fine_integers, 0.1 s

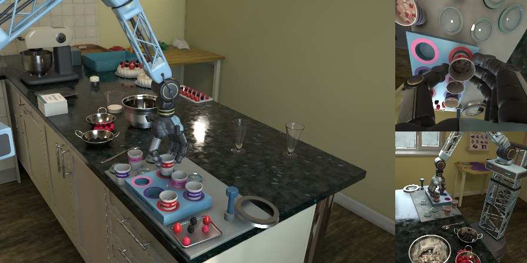R 695 -176 119, 4 -1 -100, 100 -9 4, 52, tips 0 -37 176, 30 33 178, 0 38 178, -30 33 178. Camera -228 -998 782, 73 55 -41, 61 -79 5
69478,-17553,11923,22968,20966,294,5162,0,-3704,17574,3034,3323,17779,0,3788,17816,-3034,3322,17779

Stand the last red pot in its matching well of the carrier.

69490,-17554,10207,22967,20964,295,3673,0,-3504,17574,3034,3423,17779,0,3382,17816,-3034,3422,17779
